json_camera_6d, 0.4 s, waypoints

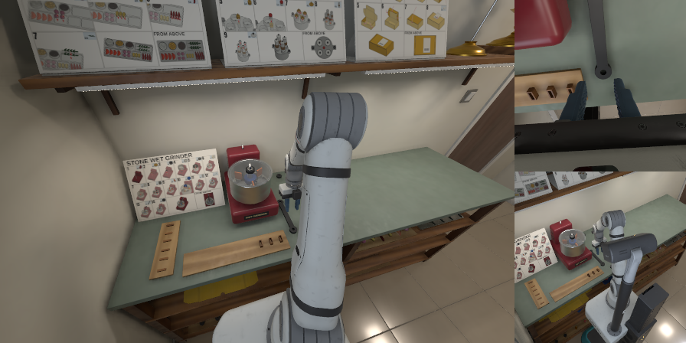R 154 160 779, 4 88 48, 97 -14 18, 35. Base. Camera 731, 0 -78 -63
{"arm": {"position": [0.154, 0.160, 0.779], "rotation": [-0.228, -0.456, 0.860, 0.973, -0.143, 0.182], "gripper": 0.035}, "base": [0.000, 0.000, 0.000]}

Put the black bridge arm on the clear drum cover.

{"arm": {"position": [0.157, 0.239, 0.843], "rotation": [-0.245, -0.430, 0.869, 0.968, -0.160, 0.194], "gripper": 0.035}, "base": [0.000, 0.000, 0.000]}
